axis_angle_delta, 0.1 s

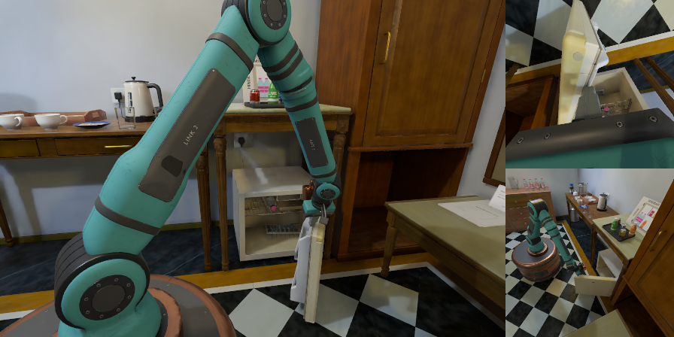R 765 -136 458, 30 31 -90, -71 71 0, 0. Base. Camera -82 -449 967, 77 55 -31, 58 -81 0

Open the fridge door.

position: 2.3 -6.6 -0.3; rotation: -0.88 -0.27 -0.40 0.2; gripper: 0.0
base: 0.0 0.0 0.0
